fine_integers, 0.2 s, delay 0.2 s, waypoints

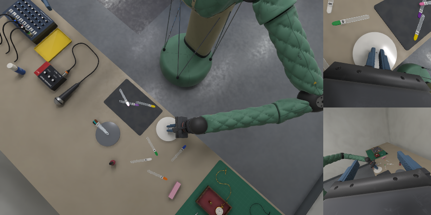R 675 -128 538, 23 97 -7, 97 -23 -3, 110. L 678 409 32, 46 -43 -78, -68 -73 0, 12. Camera 773 435 1071, -14 -13 -98, -72 69 1
67463,-12842,53808,-14485,-11121,-13181,11000,67806,40890,3191,25581,-10143,9077,1213

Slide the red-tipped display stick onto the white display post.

67424,-12848,53856,-14474,-11118,-13193,11000,67815,40875,2191,25510,-10163,9026,0
